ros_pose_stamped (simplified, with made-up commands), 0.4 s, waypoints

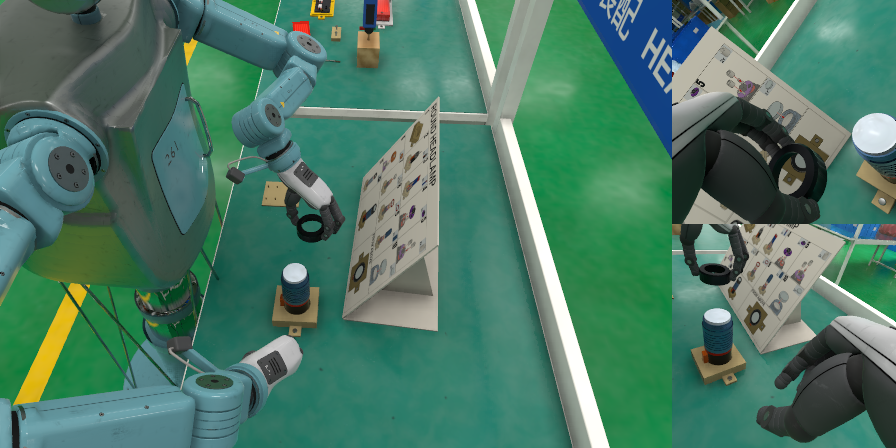R 301 -308 183, -27 40 -88, 83 56 0, 12, tips 16 28 124, 15 66 125, 6 43 74. L 350 -25 176, 0 0 -100, -92 39 0, 51, tips 15 -12 124, 24 -78 126, 7 -78 125. Base. Camera 414 -670 904, -2 67 -75, 100 4 1
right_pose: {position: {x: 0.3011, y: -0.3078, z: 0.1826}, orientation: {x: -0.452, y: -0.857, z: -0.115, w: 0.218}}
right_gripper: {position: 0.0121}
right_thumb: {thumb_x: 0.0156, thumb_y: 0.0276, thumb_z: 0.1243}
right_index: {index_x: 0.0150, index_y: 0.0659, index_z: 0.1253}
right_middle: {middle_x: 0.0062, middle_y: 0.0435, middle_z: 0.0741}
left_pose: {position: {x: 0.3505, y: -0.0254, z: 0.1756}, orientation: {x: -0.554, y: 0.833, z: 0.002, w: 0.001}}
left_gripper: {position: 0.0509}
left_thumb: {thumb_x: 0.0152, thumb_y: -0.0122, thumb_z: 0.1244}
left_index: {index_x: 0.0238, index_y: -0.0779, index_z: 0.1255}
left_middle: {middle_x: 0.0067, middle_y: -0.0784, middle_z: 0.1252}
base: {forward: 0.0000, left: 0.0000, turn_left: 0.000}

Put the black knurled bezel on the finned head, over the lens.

right_pose: {position: {x: 0.3019, y: -0.3077, z: 0.1823}, orientation: {x: -0.451, y: -0.859, z: -0.116, w: 0.212}}
right_gripper: {position: 0.0108}
right_thumb: {thumb_x: 0.0158, thumb_y: 0.0276, thumb_z: 0.1239}
right_index: {index_x: 0.0147, index_y: 0.0657, index_z: 0.1252}
right_middle: {middle_x: 0.0058, middle_y: 0.0435, middle_z: 0.0733}
left_pose: {position: {x: 0.3264, y: -0.0975, z: 0.1627}, orientation: {x: -0.506, y: 0.863, z: 0.000, w: 0.000}}
left_gripper: {position: 0.0364}
left_thumb: {thumb_x: 0.0172, thumb_y: -0.0292, thumb_z: 0.1224}
left_index: {index_x: 0.0229, index_y: -0.0689, index_z: 0.1245}
left_middle: {middle_x: 0.0065, middle_y: -0.0695, middle_z: 0.1233}
base: {forward: -0.0003, left: 0.0001, turn_left: 0.000}
